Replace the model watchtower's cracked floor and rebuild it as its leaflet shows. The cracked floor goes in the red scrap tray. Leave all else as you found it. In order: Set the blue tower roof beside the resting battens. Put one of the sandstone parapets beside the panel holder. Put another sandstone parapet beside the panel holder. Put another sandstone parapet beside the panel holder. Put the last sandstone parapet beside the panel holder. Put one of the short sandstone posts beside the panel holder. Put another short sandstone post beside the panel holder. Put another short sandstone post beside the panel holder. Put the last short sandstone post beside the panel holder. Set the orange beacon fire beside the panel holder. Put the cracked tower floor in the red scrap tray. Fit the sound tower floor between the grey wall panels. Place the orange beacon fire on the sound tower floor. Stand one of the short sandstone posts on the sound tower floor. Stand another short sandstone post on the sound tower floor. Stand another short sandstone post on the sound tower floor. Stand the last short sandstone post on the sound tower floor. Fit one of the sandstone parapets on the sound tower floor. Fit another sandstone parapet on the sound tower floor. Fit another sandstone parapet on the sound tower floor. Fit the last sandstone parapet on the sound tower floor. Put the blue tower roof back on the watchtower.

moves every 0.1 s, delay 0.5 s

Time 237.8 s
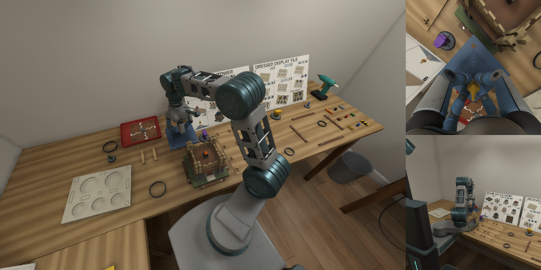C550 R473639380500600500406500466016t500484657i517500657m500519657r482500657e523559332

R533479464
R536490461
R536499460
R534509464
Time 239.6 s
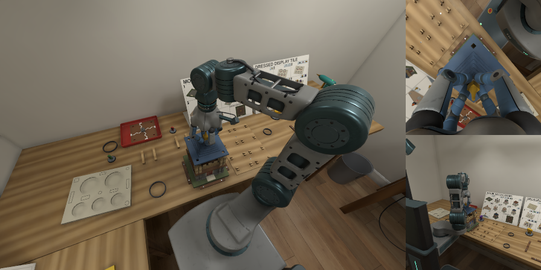C550 R504620347500600500406500466016t500484657i517500657m500519657r482500657e557548300

R500506500
hold
hold
R500500500t500510495i484500492m500484492r515500492
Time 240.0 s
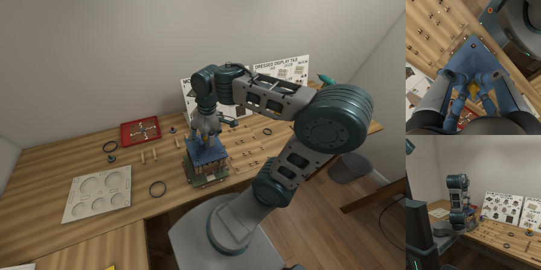C550 R504623347500600500406500466016t500484657i517500657m500519657r482500657e557548300

Rt500503499i495500498m500494498r505500498
Rt500499500i501500500m500501500r499500500
Rt500497500i503500500m500503500r497500500
Rt500495500i505500500m500505500r495500500
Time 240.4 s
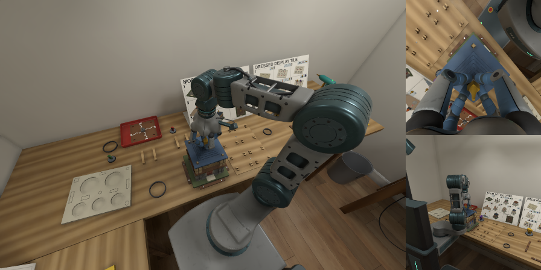C550 R503626347500600500406500466018t500483657i518500658m500519657r481500657e556548300

Rt500490500i510500500m500509500r491500500
Rt500492500i508500500m500506500r493500500
Ri504500500m500503500r497500500
Rt500499500
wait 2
R500492500
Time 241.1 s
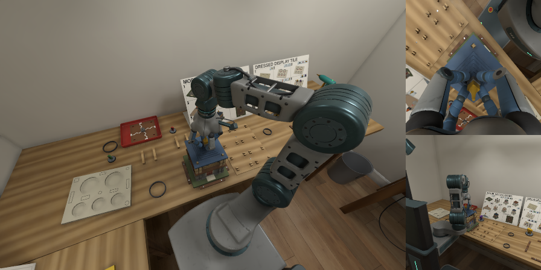C550 R504626347500600500406500466032t500475657i525500658m500526658r474500657e556548300

R500482500
R500472500
R500467500t500494500i506500500m500506500r494500500
R501470498t500482500i518500500m500518500r482500500
R502476493t500472500i529500500m500529500r471500500
R505476482t500475500i526500500m500526500r474500500
